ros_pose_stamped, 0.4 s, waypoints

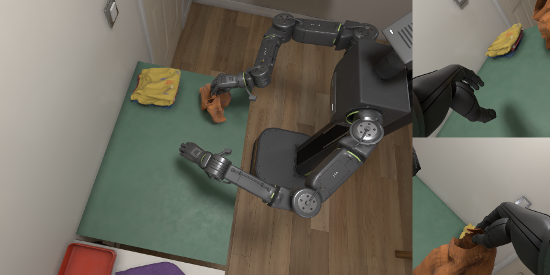R 600 77 257, 44 9 -89, 88 17 45, 0, tips 13 30 105, 18 44 106, 1 42 107, -11 39 103, -23 40 92. L 636 332 193, 15 -9 -98, -85 49 -18, 49, tips 13 -9 105, 17 -70 105, 3 -71 105, -11 -71 102, -23 -70 93. Base. Camera 586 627 1155, 1 -36 -93, -98 -20 7
right_pose: {position: {x: 0.5998, y: 0.0771, z: 0.2565}, orientation: {x: 0.618, y: 0.751, z: 0.178, w: 0.147}}
right_gripper: {position: 0.0000}
right_thumb: {thumb_x: 0.0128, thumb_y: 0.0304, thumb_z: 0.1053}
right_index: {index_x: 0.0181, index_y: 0.0438, index_z: 0.1060}
right_middle: {middle_x: 0.0011, middle_y: 0.0418, middle_z: 0.1068}
right_ring: {ring_x: -0.0110, ring_y: 0.0385, ring_z: 0.1025}
right_little: {little_x: -0.0233, little_y: 0.0402, little_z: 0.0919}
left_pose: {position: {x: 0.6360, y: 0.3323, z: 0.1925}, orientation: {x: -0.499, y: 0.862, z: -0.077, w: 0.044}}
left_gripper: {position: 0.0494}
left_thumb: {thumb_x: 0.0126, thumb_y: -0.0085, thumb_z: 0.1046}
left_index: {index_x: 0.0174, index_y: -0.0703, index_z: 0.1053}
left_middle: {middle_x: 0.0034, middle_y: -0.0708, middle_z: 0.1048}
left_ring: {ring_x: -0.0106, ring_y: -0.0711, ring_z: 0.1024}
left_little: {little_x: -0.0225, little_y: -0.0699, little_z: 0.0931}
base: {forward: 0.0000, left: 0.0000, turn_left: 0.000}

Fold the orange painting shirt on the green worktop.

right_pose: {position: {x: 0.5952, y: 0.0725, z: 0.3361}, orientation: {x: 0.593, y: 0.731, z: 0.262, w: 0.214}}
right_gripper: {position: 0.0005}
right_thumb: {thumb_x: 0.0152, thumb_y: 0.0561, thumb_z: 0.0944}
right_index: {index_x: 0.0160, index_y: 0.0274, index_z: 0.0988}
right_middle: {middle_x: 0.0039, middle_y: 0.0328, middle_z: 0.1019}
right_ring: {ring_x: -0.0109, ring_y: 0.0387, ring_z: 0.1024}
right_little: {little_x: -0.0232, little_y: 0.0404, little_z: 0.0919}
left_pose: {position: {x: 0.6360, y: 0.3323, z: 0.1926}, orientation: {x: -0.499, y: 0.862, z: -0.077, w: 0.044}}
left_gripper: {position: 0.0493}
left_thumb: {thumb_x: 0.0127, thumb_y: -0.0082, thumb_z: 0.1046}
left_index: {index_x: 0.0175, index_y: -0.0704, index_z: 0.1055}
left_middle: {middle_x: 0.0034, middle_y: -0.0708, middle_z: 0.1046}
left_ring: {ring_x: -0.0107, ring_y: -0.0714, ring_z: 0.1024}
left_little: {little_x: -0.0227, little_y: -0.0727, little_z: 0.0921}
